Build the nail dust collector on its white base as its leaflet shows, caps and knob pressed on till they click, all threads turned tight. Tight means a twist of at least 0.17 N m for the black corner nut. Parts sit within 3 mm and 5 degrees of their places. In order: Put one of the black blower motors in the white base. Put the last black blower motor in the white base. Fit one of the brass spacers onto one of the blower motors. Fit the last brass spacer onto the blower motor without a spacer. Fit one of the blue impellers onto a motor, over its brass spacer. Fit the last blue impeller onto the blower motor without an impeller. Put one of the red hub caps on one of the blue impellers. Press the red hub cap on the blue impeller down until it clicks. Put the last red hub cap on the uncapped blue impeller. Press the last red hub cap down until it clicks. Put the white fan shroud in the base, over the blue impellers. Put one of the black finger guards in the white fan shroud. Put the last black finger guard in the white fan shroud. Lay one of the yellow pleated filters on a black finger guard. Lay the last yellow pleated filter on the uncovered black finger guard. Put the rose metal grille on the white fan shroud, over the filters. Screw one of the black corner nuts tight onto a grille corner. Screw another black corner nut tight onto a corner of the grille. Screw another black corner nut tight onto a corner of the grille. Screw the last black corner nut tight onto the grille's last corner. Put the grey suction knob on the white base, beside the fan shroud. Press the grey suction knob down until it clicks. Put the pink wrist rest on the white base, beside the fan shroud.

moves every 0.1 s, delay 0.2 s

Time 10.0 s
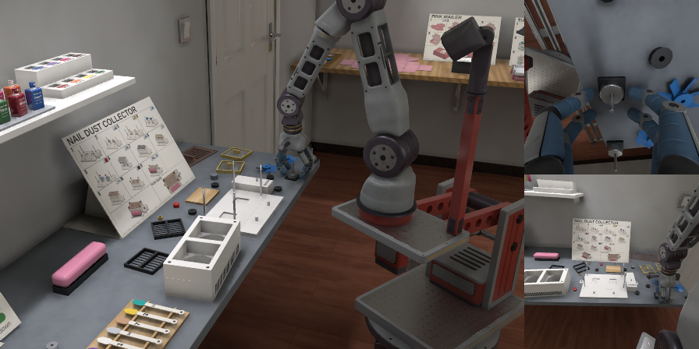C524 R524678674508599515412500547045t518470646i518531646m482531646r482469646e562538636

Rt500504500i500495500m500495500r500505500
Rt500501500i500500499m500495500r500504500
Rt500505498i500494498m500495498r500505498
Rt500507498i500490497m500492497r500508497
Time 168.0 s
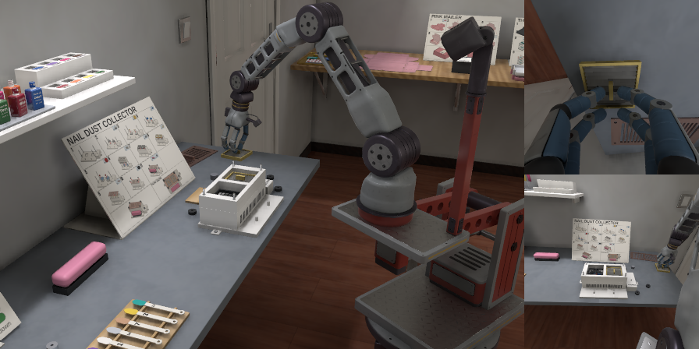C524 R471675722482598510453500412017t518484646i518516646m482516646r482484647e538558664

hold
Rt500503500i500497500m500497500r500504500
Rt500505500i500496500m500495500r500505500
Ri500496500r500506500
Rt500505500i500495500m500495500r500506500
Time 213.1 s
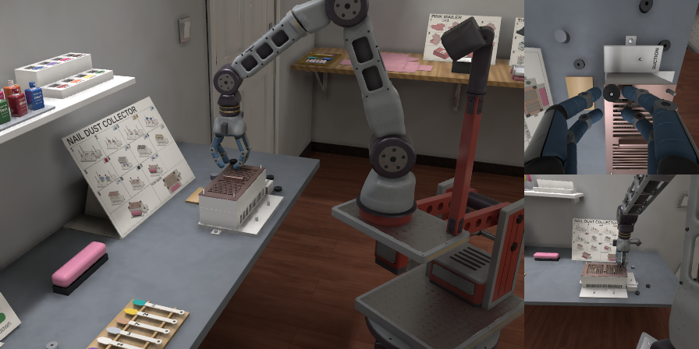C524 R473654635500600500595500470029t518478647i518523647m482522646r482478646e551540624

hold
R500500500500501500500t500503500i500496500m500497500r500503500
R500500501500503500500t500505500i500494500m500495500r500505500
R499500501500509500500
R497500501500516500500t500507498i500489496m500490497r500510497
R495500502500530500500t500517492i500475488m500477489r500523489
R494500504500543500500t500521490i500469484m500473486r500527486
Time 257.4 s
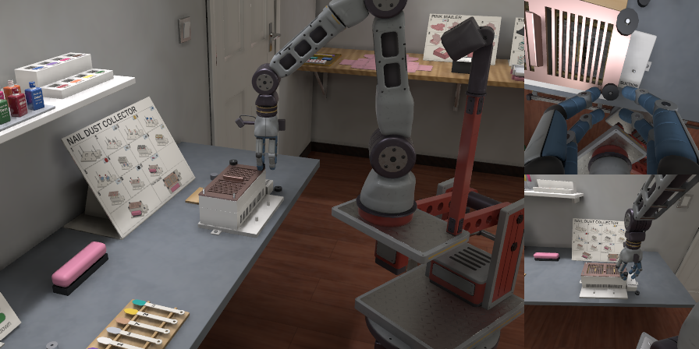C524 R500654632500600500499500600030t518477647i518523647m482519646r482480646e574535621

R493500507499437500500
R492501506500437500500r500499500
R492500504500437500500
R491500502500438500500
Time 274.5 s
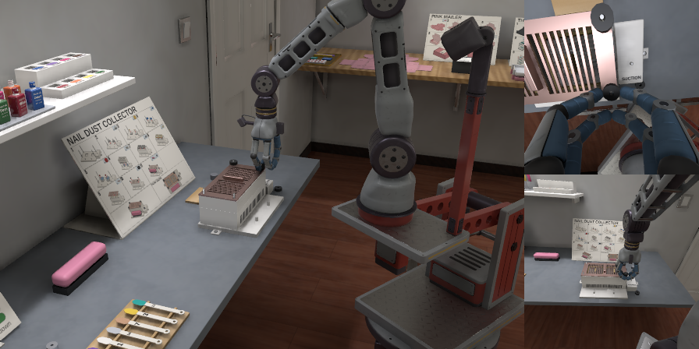C524 R500655630501600499541500591024t517480646i518520646m482508642r482492642e573535621

Rt501501500m500507502r500493502
hold
hold
R500491500
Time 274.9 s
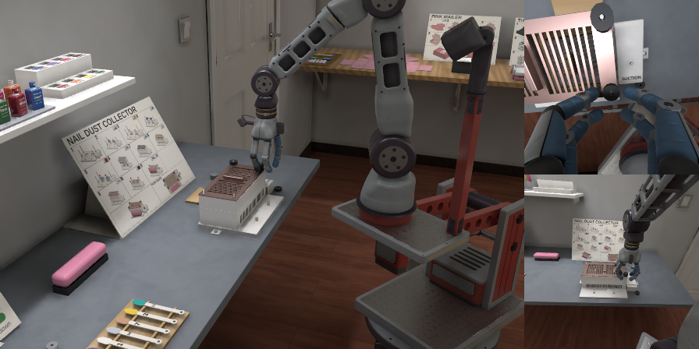C524 R500655630501600499541500591034t518476646i518525646m482522646r482479646e573535621

R502482503500498500500r500499500
R512480514500487501500
R523488527500475501500
R530510535501468500500
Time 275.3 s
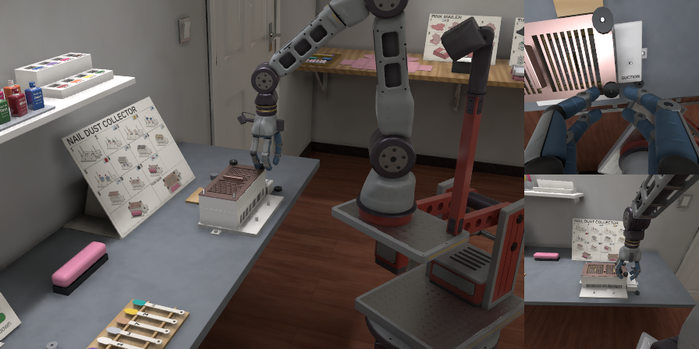C524 R500651630501600499540500591033t519476647i518525646m482523646r482477646e576534620

R530532535501468500500
R522548525501476500500
R513550514500486500500
R505543505500494500500
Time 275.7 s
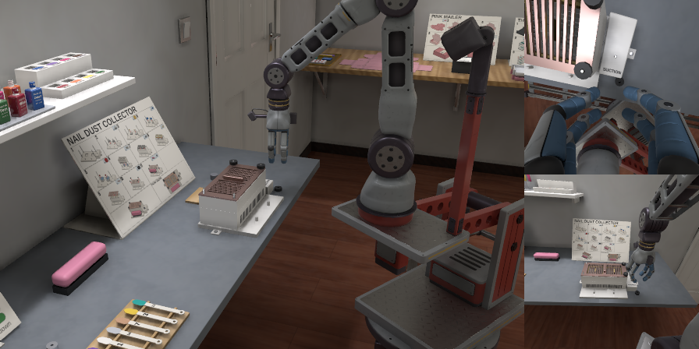C524 R510654642500600500503500600033t519476647i518525646m482523646r482476646e582534621

R502530502
R501515500
R500506500501500500500
R500500500
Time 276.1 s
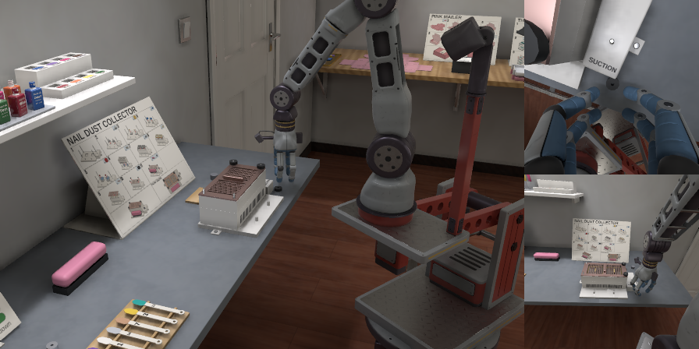C524 R513671646500600499490501600033t519476647i518525646m482523646r482476646e570535625

hold
hold
R500505501500499500500
R499510501500498500500
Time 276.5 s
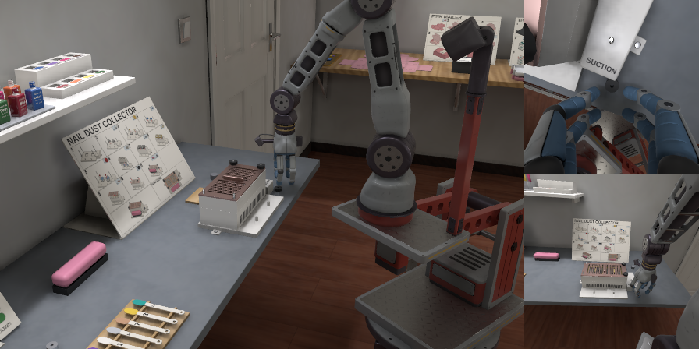C524 R513672646500600500490500600033t519476647i518525646m482523646r482476646e569536626

R499514501499497500500
R499514501
R500514501
R500512500
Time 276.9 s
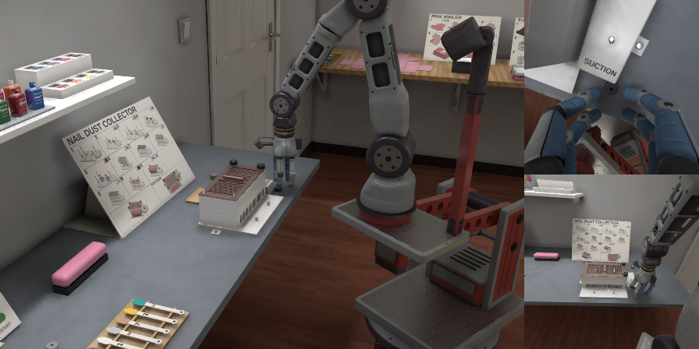C524 R513675646500600500488500599033t519476647i518525646m482523646r482476646e565536627

hold
R500502500
hold
hold
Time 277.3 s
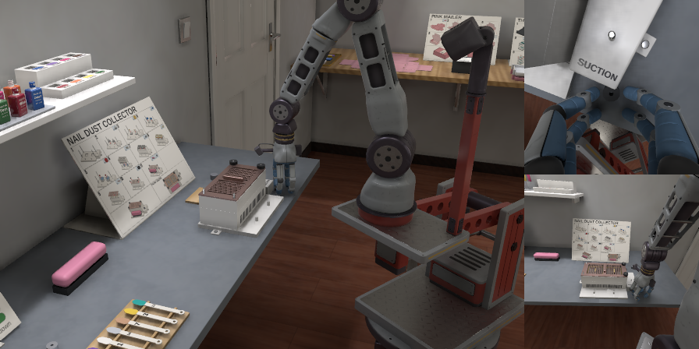C524 R513680647500600499487501599033t519476647i518525646m482523646r482476646e561538629

Rt500504500i500498500m500497500r500503500
Rt500505500i500494500m500495500r500505500
Rt500505500i500491500
Rt500505500i500496500m500495500r500505500
Rt500504500i500496500m500495500r500505500
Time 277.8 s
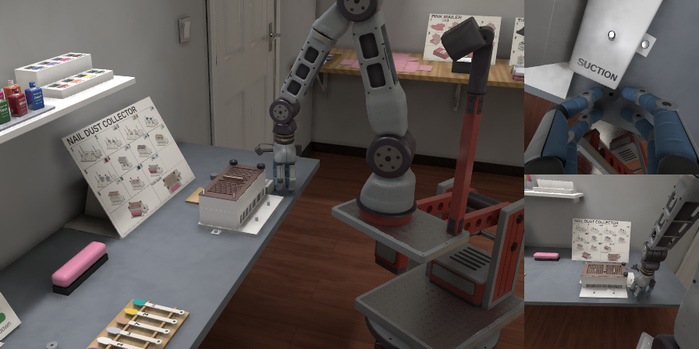C524 R513680647500600499487500599025t519480647i518521646m482520647r482479646e561538629

Rt500502499i500498499m500499499r500501499
Rt500504498i500492498m500495498r500505498
Rt500507497i500489496m500492497r500508497
Rr500507498
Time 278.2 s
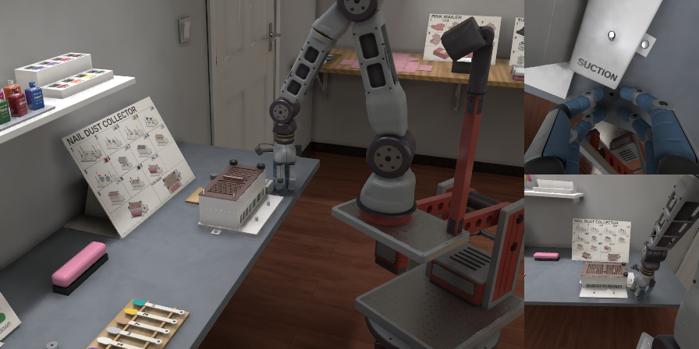C524 R513680647500600499487500599021t519482647i518519646m482516646r482484646e561538629

Rt500508498i500489497r500505499
hold
hold
Rt500507497i500489496
R500499500500499500500
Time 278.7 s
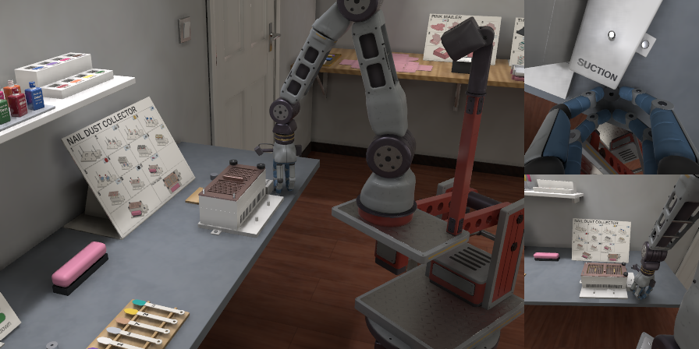C524 R513680647500600499487500599019t519483647i518518647m482508643r482491644e561538629

R500492499500498500500
R501484495500495500500
R503478484500485500500
R506477471500473500500
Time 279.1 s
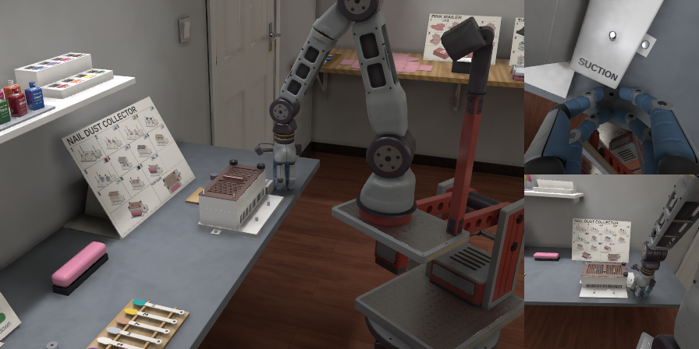C524 R513679647500600499486500599019t519483647i518518646m482508643r482492644e562537629

R509481460500463500500
R511485455500458500500
R510488454500455500500
R508489455499454500500
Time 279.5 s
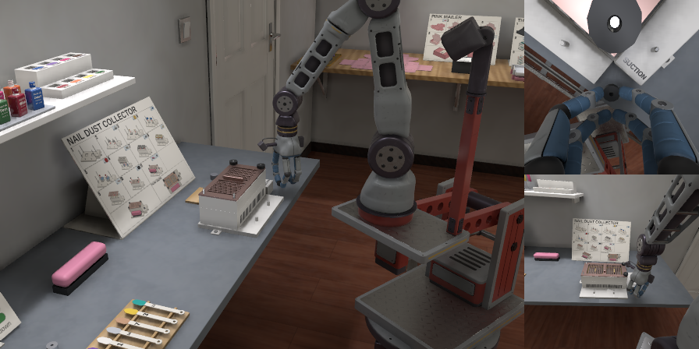C524 R515670637500600500455500589019t519483647i518518646m482508643r482492644e573535622

R503490459499454499500
R498490464499455499500
R491489469499455499500
R487489472499455499500
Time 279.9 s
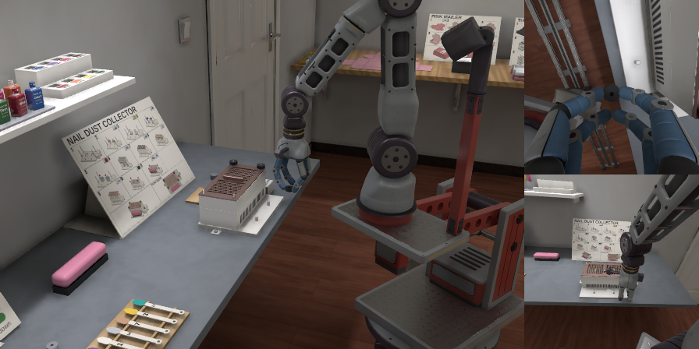C524 R518666619500600501411499546019t519483647i518518646m482508643r482492644e582534619

R483490475499454500500
R481490477499454500500
R479489480499455500500
R477489482500455500500
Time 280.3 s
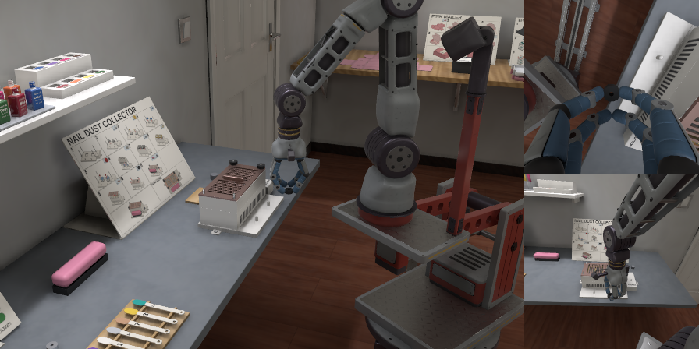C524 R514661607500600501401500485019t519483647i518518646m482508643r482492644e581534618

R475489483500455500500
R473489484500454500500
R471489486499454499500
R470489488499454500500
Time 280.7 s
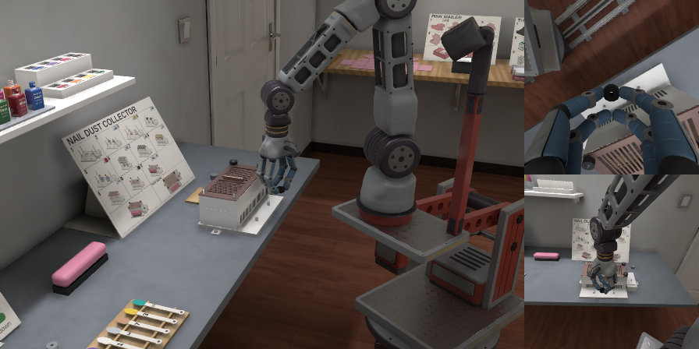C524 R505657600500600501429501430019t519483647i518518646m482508643r482492644e576534616

R469490488500455500500
R469489488500455500500
R468490489500454500500
R468489490500454500500
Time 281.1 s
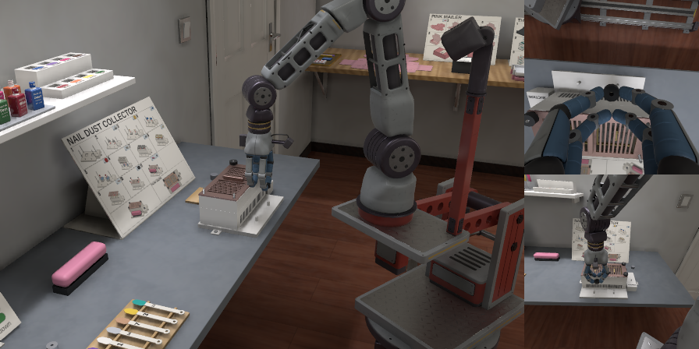C524 R493652594500600501484501401019t519483647i518518646m482508643r482492644e568536613

R468490489500454500500
R468489489500455500500
R468489489499455500500
R468489489499454500500
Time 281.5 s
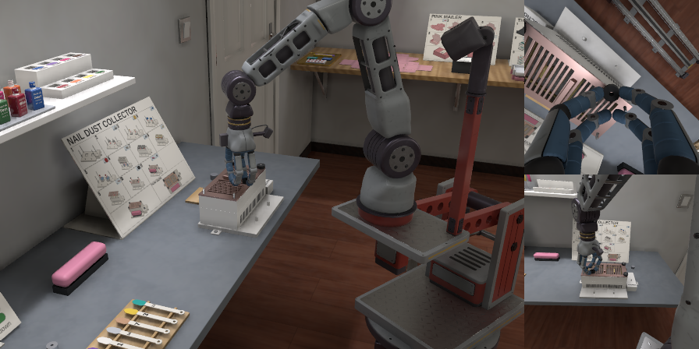C524 R480648590500600501545501411019t519483647i518518646m482508643r482492644e559538611

R468490489500454501500
R469492489500455501500
R471499490500459500500
R475508492500465500500
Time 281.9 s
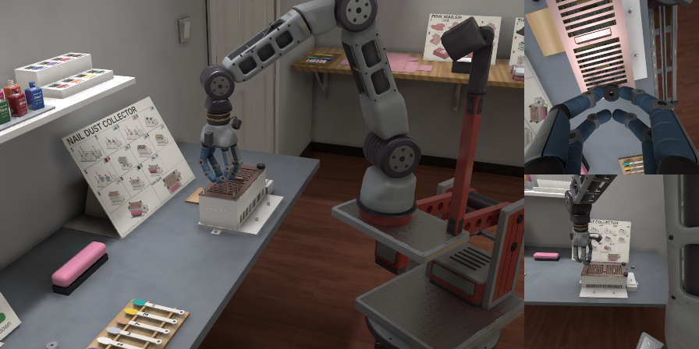C524 R467644586500600501589500455019t519483647i518518646m482508643r482492644e550541608

R484515495500477500500
R493517498500489501500
R498513500
hold
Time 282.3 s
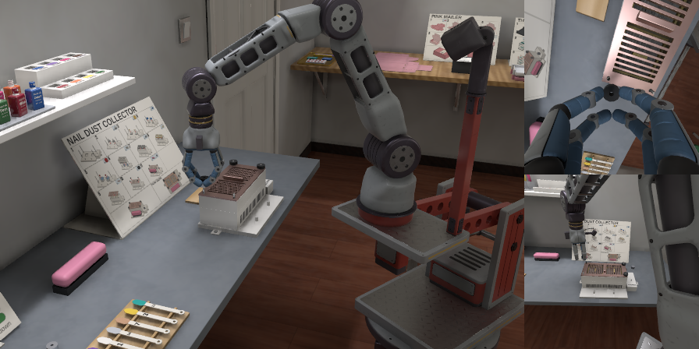C524 R458646582500600501600500501019t519483647i518518646m482508643r482492644e541546605

R500501500
hold
hold
R500500501
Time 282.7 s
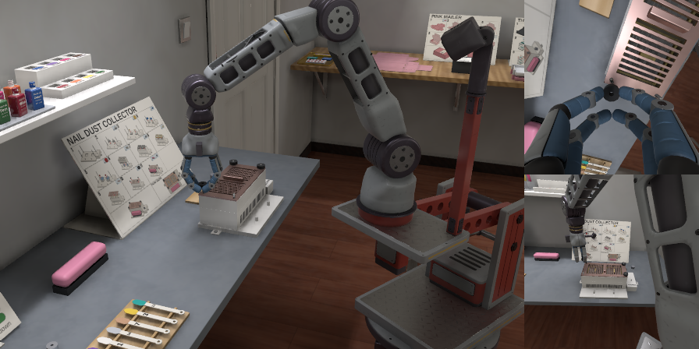C524 R457649582499600501600501504019t519483647i518518646m482508643r482492644e540546605

R500501504
R500501506499500499500
R500501506
R500502506
R501502504
